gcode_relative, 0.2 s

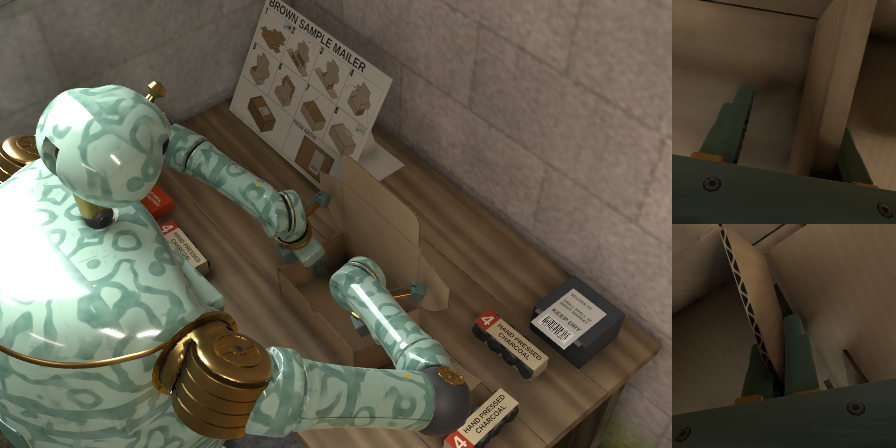R 453 -131 18, 30 -10 -95, -36 -93 -1, 3. L 463 103 24, 32 4 -95, -11 -99 -8, 44. Base. Camera -156 -729 1283, 42 52 -74, 75 -66 -4

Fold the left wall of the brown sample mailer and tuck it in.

T1 G91 G1 X0.0 Y2.0 Z0.0 A0.0 B0.0 C0.0 S3.6
T2 G91 G1 X0.0 Y-3.1 Z0.6 A0.0 B0.0 C0.0 S41.7
